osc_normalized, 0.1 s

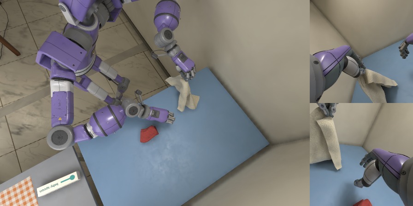R 531 -208 923, 24 21 -95, 97 5 26, 54, tips 15 12 124, 21 81 125, 4 82 125, -12 82 122. L 579 -30 1040, 34 -13 -93, -85 37 -37, 0, tips 15 -40 123, 21 -49 124, 4 -50 125, -13 -47 121. Base. Camera 560 -478 1785, -11 35 -93, 95 32 1

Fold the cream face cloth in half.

[-0.006, -0.003, -0.003, 0.151, 0.036, -0.011, -0.14, 0.000, 0.000, 0.000, 0.000, 0.000, 0.000, 0.000, 0.000, 0.000, 0.000, 0.000, 0.000, -0.002, 0.009, 0.128, -0.016, -0.011, 0.038, 1.00, 0.000, 0.000, 0.000, 0.000, 0.000, 0.000, 0.000, 0.000, 0.000, 0.000, 0.000, 0.000, 0.000, 0.000, 0.000]
